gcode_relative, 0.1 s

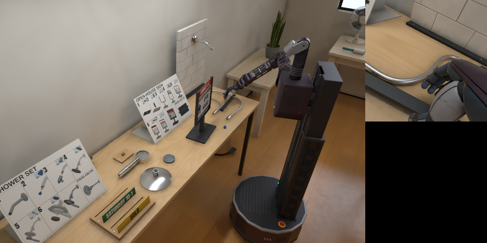R 388 -392 44, 11 33 -94, 95 -31 0, 41, tips 13 12 104, 18 66 105, 4 66 105, -11 67 102, -23 69 92. Base. Camera 351 1523 1161, 16 -80 -58, -98 -21 3

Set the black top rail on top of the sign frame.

G91 G1 X0.1 Y0.2 Z-6.6 A-0.1 B0.2 C0.0 S39.3
M100 (thumb) 0.3 0.9 0.0
M100 (ring) 0.0 -1.8 0.0
M100 (little) 0.0 -1.6 0.0
